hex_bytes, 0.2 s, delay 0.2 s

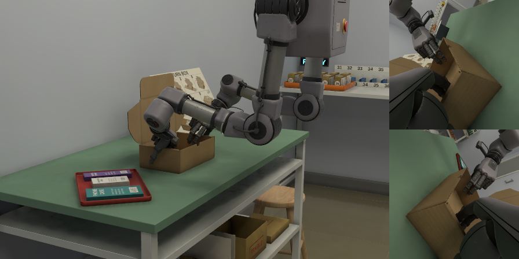R 14 472 2049, -44 88 17, -48 -7 -87, 72, tips 15 3 124, 24 91 126, 5 90 125, -11 40 66, -27 38 60. L -115 475 1826, -36 88 31, -49 10 -86, 73, tips 15 -3 125, 24 -91 125, 5 -91 125, -11 -39 66, -27 -38 59. Base. Camera 1379, 0 21 98, 100 0 0

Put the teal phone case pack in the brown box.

77E8107128008008003FD8008008008008008008008008008008008008008008007867E47198008008003E8800800800800800800800800800800800800800800800800800800
